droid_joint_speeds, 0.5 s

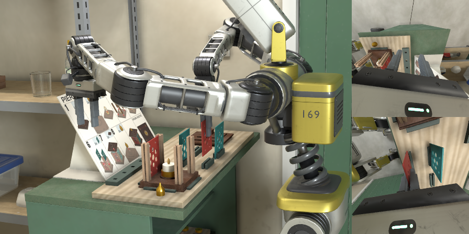R joints 118 30 -108 130 -73 73 1, 291 -78 979, 0 0 -100, 100 5 0, 3. L joints 104 38 -86 75 97 -105 116, 520 234 1075, 0 0 -100, 98 -22 0, 45. Torso joints 394. Base. Camera -365 1546 1440, 41 -88 -23, -91 -42 -4

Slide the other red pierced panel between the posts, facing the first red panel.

[0.28, -0.35, 0.35, -0.49, 0.53, 0.33, -0.07, 1.00, 0.00, 0.00, 0.00, 0.00, 0.00, 0.00, 0.00, 0.60, -0.002, 0.000, 0.000, 0.000]
